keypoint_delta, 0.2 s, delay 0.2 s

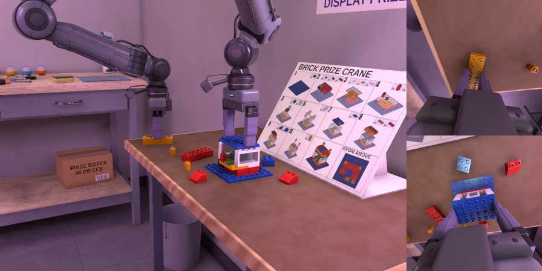R 93 240 913, 1 100 0, 45 0 -89, 88. L -144 300 1170, 0 100 0, 14 0 -99, 24. Base. Camera 332, 0 25 97, 100 -1 0

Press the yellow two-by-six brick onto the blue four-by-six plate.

R501501497504500492495500509 L500500500498500508500500492 B500500500
